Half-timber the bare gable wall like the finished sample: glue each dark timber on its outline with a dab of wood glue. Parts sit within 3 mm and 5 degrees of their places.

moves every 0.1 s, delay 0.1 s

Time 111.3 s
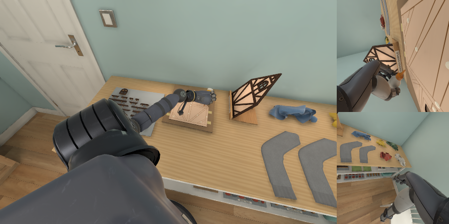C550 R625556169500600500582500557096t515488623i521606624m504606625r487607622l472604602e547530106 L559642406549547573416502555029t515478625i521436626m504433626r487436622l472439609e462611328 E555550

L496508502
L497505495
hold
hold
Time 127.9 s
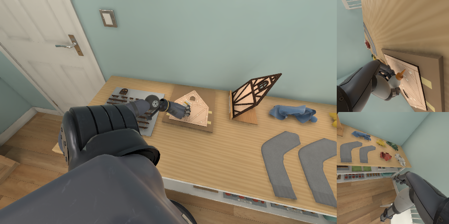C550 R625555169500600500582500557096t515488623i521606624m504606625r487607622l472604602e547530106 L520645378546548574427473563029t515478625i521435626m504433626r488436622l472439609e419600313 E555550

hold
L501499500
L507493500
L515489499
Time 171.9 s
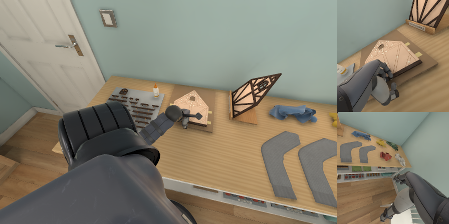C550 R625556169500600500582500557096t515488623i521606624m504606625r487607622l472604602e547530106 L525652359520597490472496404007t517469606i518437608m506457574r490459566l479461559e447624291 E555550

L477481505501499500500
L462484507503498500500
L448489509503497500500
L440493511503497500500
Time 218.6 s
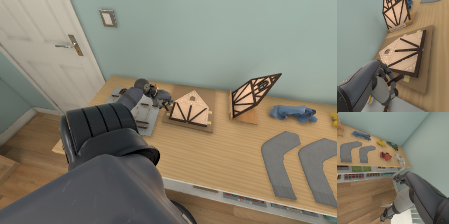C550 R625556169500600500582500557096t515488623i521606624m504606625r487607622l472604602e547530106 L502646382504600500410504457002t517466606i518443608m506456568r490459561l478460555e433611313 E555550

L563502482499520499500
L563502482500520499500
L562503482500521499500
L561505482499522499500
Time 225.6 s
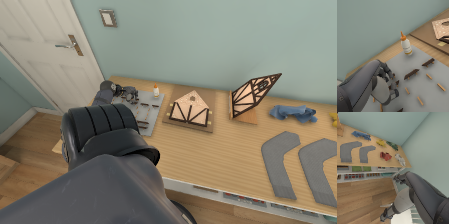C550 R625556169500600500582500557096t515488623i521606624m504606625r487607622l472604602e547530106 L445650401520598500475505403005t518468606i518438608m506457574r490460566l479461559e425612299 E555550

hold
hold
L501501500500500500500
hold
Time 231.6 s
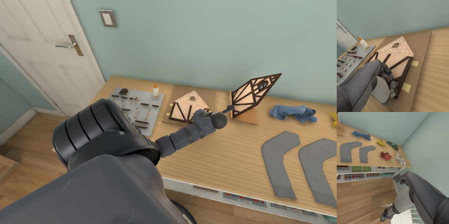C550 R625556169500600500582500557096t515488623i521606624m504606625r487607622l472604602e547530106 L548655365516597516554505416000t518464606i519444608m506456568r490459561l479460555e481625304 E555550

hold
Lt500499500i500501500
Lt500501500i500499500
Lt500503500i500498500
Lt500504500i500496500
L500501500
L500501500500501501500t500504501
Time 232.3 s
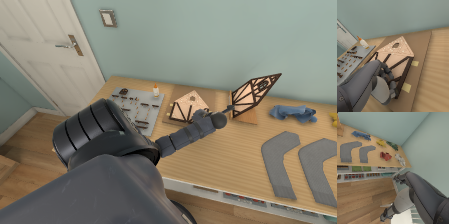C550 R625556169500600500582500557096t515488623i521606624m504606625r487607622l472604602e547530106 L548655365516597516554505416002t518466604i519441608m506456568r490459561l479460555e481625304 E555550

hold
Lt500503502
L501498499499500500500t499503502
L502494497498500499500
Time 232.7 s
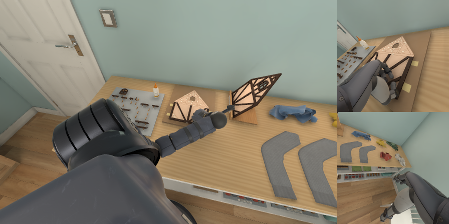C550 R625556169500600500582500557096t515488623i521606624m504606625r487607622l472604602e547530106 L548654364516598515554504416006t518469606i519440608m506456568r490459561l479460555e481624304 E555550

L504494493496501498500i499498500m500500501r500500501
L506497490494502496500t500498500m500500503r500500502l500500502
L505501493496501497500m500500504l500501503
L502503497m500501503r500500502l500501504
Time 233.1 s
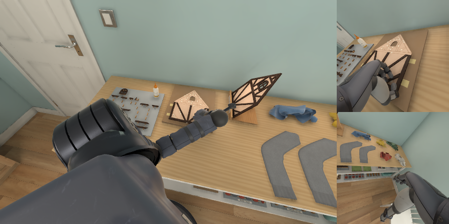C550 R625556169500600500582500557096t515488623i521606624m504606625r487607622l472604602e547530106 L550653361520598509552497415006t517468606i518438608m506457571r490459563l479460557e482625303 E555550

L500504500m500500502r500500502
L500504500m500500502r500500502
L500503500r500500502
hold
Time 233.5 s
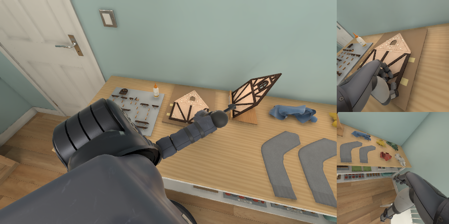C550 R625556169500600500582500557096t515488623i521606624m504606625r487607622l472604602e547530106 L550654361520597509552497415005t517467606i518438607m506457573r490459565l479461559e482625302 E555550

hold
L497494501
L493484503i500500501e495498507
L483475508e489497511
L473472511e483498511
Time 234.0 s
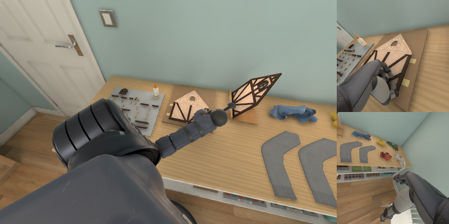C550 R625556169500600500582500557096t515488623i521606624m504606625r487607622l472604602e547530106 L548650362520598509552497415005t517467606i518438608m506457573r490459566l479461559e479624305 E555550

L461472516e474498511
L452474519e467497512
L447478521m500499501e461495510
L445482522501502501500
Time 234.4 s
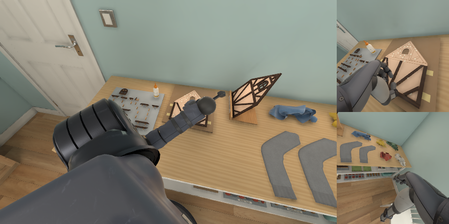C550 R625556169500600500582500557096t515488623i521606624m504606625r487607622l472604602e547530106 L527637370520598509552497415005t517467606i518438608m506457574r490459566l479461559e466623309 E555550

L444485523502504502500m500500501
L443488523503504502500
L443491523503505502500
L443493523504506503500
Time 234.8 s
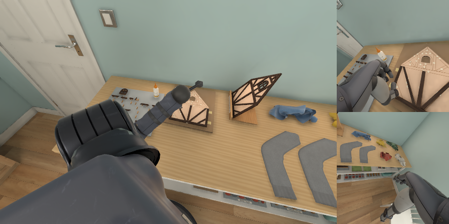C550 R625556169500600500582500557096t515488623i521606624m504606625r487607622l472604602e547530106 L503632380519598511547501411005t517467606i518438608m506457575r490459566l479461559e446619309 E555550

L443495523504506504500e453483491
L443497522504507504500
L443500523503508504500
L443502523503508505500
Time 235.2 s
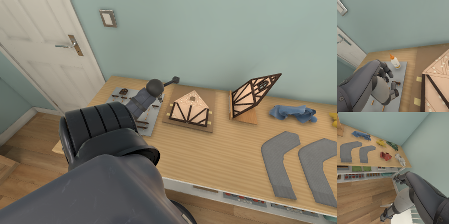C550 R625556169500600500582500557096t515488623i521606624m504606625r487607622l472604602e547530106 L481630389515598514538507408005t517467606i518438608m506457575r490459566l479461559e427611304 E555550

L443504523503508506500
L443506523502509507500e471479490
L443508523501510507500e473477495
L443510523500511508500e476477498
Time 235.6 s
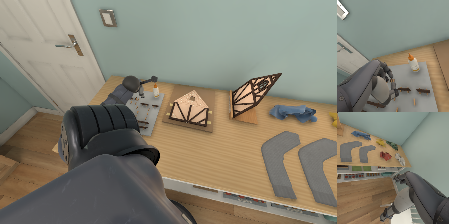C550 R625556169500600500582500557096t515488623i521606624m504606625r487607622l472604602e547530106 L456632400508599515524513404005t517467606i518438608m506457575r490459566l479461559e414602300 E555550

L444513523500512509500e479476503
L446516522499513510500e482474508
L447520521497514510500e485473513
L450523521496514511500e490473519
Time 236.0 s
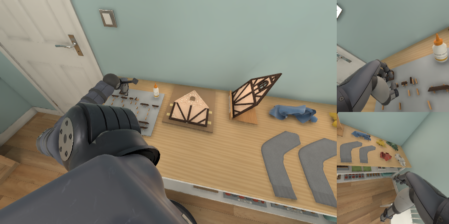C550 R625556169500600500582500557096t515488623i521606624m504606625r487607622l472604602e547530106 L428640410496599512500512401005t517467606i518438608m506457575r490459566l479461559e406591304 E555550

L457524518497514510500
L466525514497513509500
L475522510497509507500
L484517507498505504500
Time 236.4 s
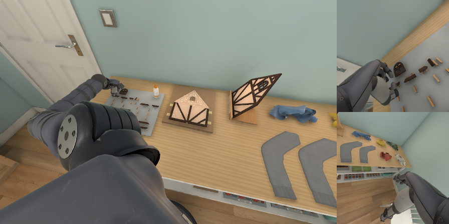C550 R625556169500600500582500557096t515488623i521606624m504606625r487607622l472604602e547530106 L413650417485599508481505402005t517467606i518438608m506457575r490459566l479461559e406583313 E555550

L493510503
L498503500500501501500
hold
hold
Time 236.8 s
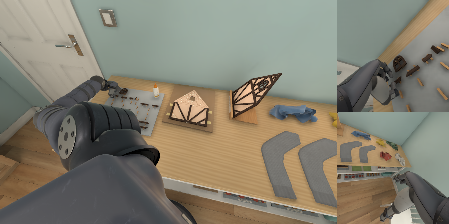C550 R625556169500600500582500557096t515488623i521606624m504606625r487607622l472604602e547530106 L410652418484598508479504402005t517467606i518438608m506457575r490459566l479461559e407583314 E555550

L501503499501500500500
L501505499
L500506499
L499506500
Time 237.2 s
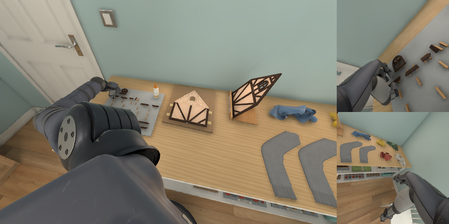C550 R625556169500600500582500557096t515488623i521606624m504606625r487607622l472604602e547530106 L411654417484598509479505402005t517467606i518438608m506457575r490459566l479461559e407584314 E555550

L500504500
hold
hold
hold
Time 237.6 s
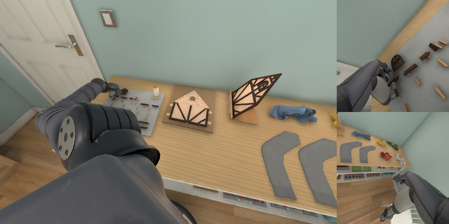C550 R625556169500600500582500557096t515488623i521606624m504606625r487607622l472604602e547530106 L411655417484598509479505402005t517467606i518438608m506457575r490459566l479461559e408585314 E555550

Lt500495500i500506500
hold
Lt500496500i501506499
Li501506499
Lt500502499i500502498m500500499
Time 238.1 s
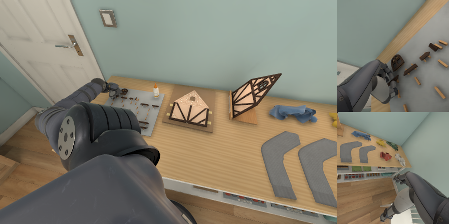C550 R625556169500600500582500557096t515488623i521606624m504606625r487607622l472604602e547530106 L411655417484598509479505402000t517464607i519444609m506457574r490459566l479461559e408585314 E555550

Lt500501498i500502498m500500497r500500498l500500498
Lt501498498i501503498r500500497
Lm500500497l500500497
Li500502500m500500497r500500497
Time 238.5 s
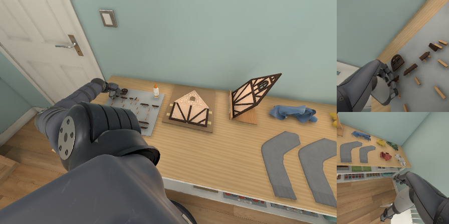C550 R625556169500600500582500557096t515488623i521606624m504606625r487607622l472604602e547530106 L411655417484598509479505402000t517465606i519445607m506457571r490459563l478461557e408585314 E555550

L500501500l501499498
Lm500500498r500499498
L500497500
L502491498
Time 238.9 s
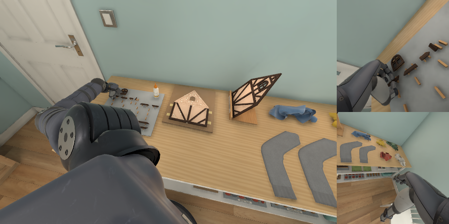C550 R625556169500600500582500557096t515488623i521606624m504606625r487607622l472604602e547530106 L410655417484598509479505402000t518465606i519445608m507457569r490459561l479460555e407585314 E555550

L507484494501504500500
L513479489503512500500
L518479484504519501500e490501478
L520482482505523501500e496512476
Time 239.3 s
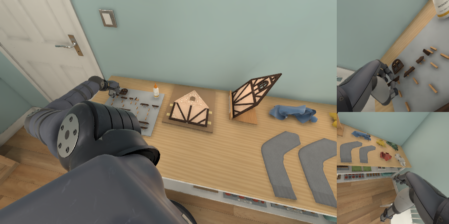C550 R625556169500600500582500557096t515488623i521606624m504606625r487607622l472604602e547530106 L416647413485598515463508407000t518465606i519445608m507457569r490459561l479460555e403583308 E555550

L522487481505525501500e499513478
L523489481505526502500e498507482
L526491479504528503500e500509484
L531492474503530503500e503513486
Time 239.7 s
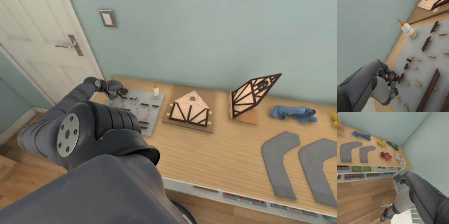C550 R625556169500600500582500557096t515488623i521606624m504606625r487607622l472604602e547530106 L426641405490596527431512429000t518465606i519445608m507457569r490459561l479460555e403588299 E555550

L536492470503533504500
L541493467501535505500
L545495464499536505500
L549497463497536505500e504504505
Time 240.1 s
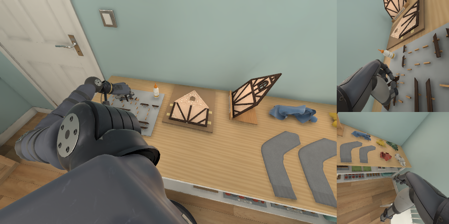C550 R625556169500600500582500557096t515488623i521606624m504606625r487607622l472604602e547530106 L444638391499595532404508472000t518465606i519445608m507457569r490459561l479460555e402589296 E555550

L550500461495535504500e505504510
L551502461493533504500
L551504461492530503500
L551506461491528502500
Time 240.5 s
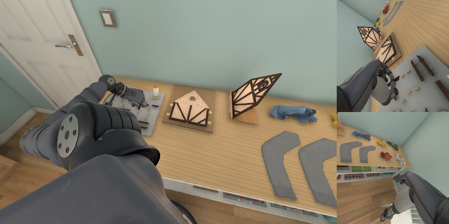C550 R625555169500600500582500557096t515488623i521606624m504606625r487607622l472604602e547530106 L466638374507597523402502520000t518465606i519445608m507457569r490459561l479460555e404588301 E555550

L551510461491525501500
L551513462493520500500
L549517462495513500500e512504518
L547522463497506500500
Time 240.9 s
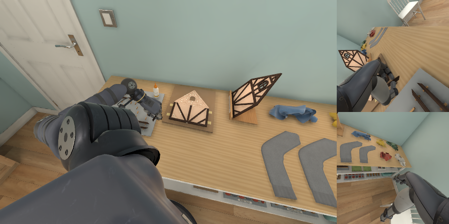C550 R625556169500600500582500557096t515488623i521606624m504606625r487607622l472604602e547530106 L490645354511599511413504549000t518465606i519445608m507457569r490459561l479460555e408589310 E555550

L541525468
L532527475
L521526484
L511523492
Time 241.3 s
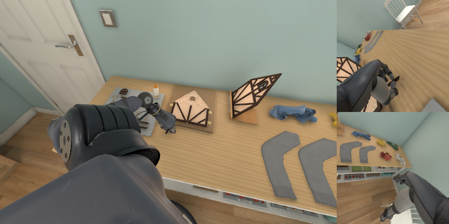C550 R625556169500600500582500557096t515488623i521606624m504606625r487607622l472604602e547530106 L502656345511599510413505550000t518465606i519445608m507457569r490459561l479460555e413595312 E555550

L504515497
L501507499
hold
hold
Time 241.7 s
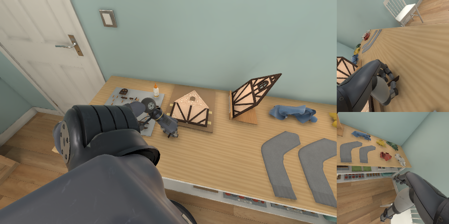C550 R625556169500600500582500557096t515488623i521606624m504606625r487607622l472604602e547530106 L503659345511599510413505549000t518465606i519445608m507457569r490459561l479460555e415597311 E555550

hold
Lt500499500i500501500
Lt499500500i500500501
Lt500502500i500498500
Lt500503501i500497500
Lt500504500i499496500
Lt500502500
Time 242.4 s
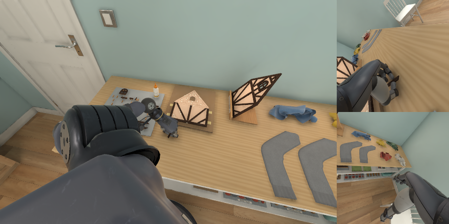C550 R625556169500600500582500557096t515488623i521606624m504606625r487607622l472604602e547530106 L503659345511599510413505549003t518467606i519443607m507457569r490459561l479460555e415597311 E555550

Li499497501
Li499497501
L500500500
hold
L500499500t500499500
L500497500
L499491500i500499500
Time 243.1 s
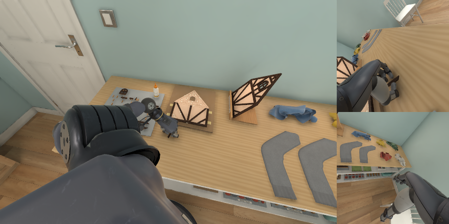C550 R625556169500600500582500557096t515488623i521606624m504606625r487607622l472604602e547530106 L503658344511599510413505549005t517468606i518439608m507457568r490459561l479460555e414597311 E555550

L498483500m500500503r500500502l500500502
L496477498498497503500m500500504r500501503
L494475495495492508500m500500504r500502503
L492479493493487512500r500501503l500500502
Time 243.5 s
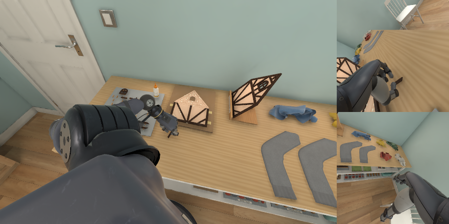C550 R625556169500600500582500557096t515488623i521606624m504606625r487607622l472604602e547530106 L501651344508599508411503546005t517468606i518439608m507457572r490459563l479460557e412592313 E555550

L492484493492482515500m500500502
L493489494492479516500
L494492495493477516500l500501501
L495494495494476515500
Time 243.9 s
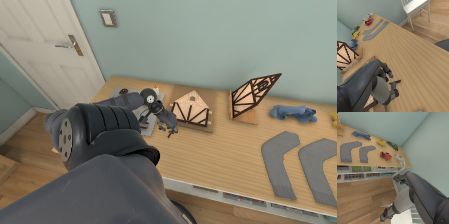C550 R625556169500600500582500557096t515488623i521606624m504606625r487607622l472604602e547530106 L497644340482598494403484517005t517468606i518439608m507457574r490460565l479460559e411588317 E555550

L496494495496474514500
L497496496497472514500
L497497497499471513500
L498498498501470512500
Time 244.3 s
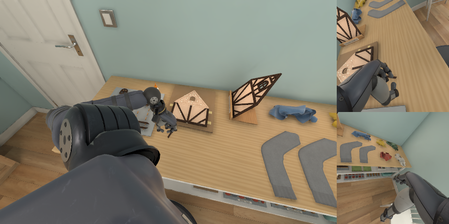C550 R625556169500600500582500557096t515488623i521606624m504606625r487607622l472604602e547530106 L495642338469593481407466484005t517468606i518439608m507457574r490460565l479461559e412588319 E555550

L500499499502468511500
L501500500503466509500
L502501501505465507500
L502502501507465506500
